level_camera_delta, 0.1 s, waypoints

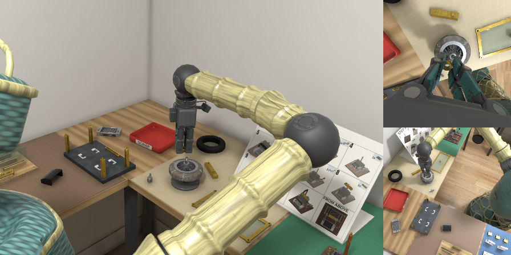R 14 684 1166, 0 100 0, 17 0 -99, 18. Camera 820, 3 47 88, 100 -6 0

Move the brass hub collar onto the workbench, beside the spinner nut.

R456505545500500500483
